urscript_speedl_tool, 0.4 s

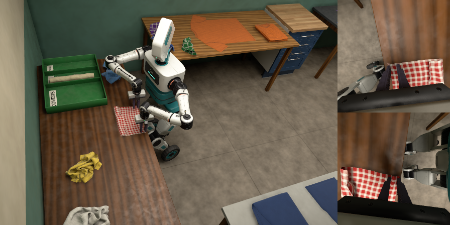R -66 1593 1447, 0 100 0, 95 0 30, 21. L 7 1593 1216, 0 100 0, -95 0 -31, 21. Base. Camera 1606, 9 74 66, 99 -12 0

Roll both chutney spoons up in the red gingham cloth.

speedl(in_tool([-0.001, -0.008, 0.000, -0.01, 0.01, 0.00]), a=5) # right
rq_move(230) # right
speedl(in_tool([-0.001, 0.006, 0.000, 0.00, 0.00, 0.00]), a=5) # left
rq_move(224) # left
set_base([0.000, 0.000, 0.000])
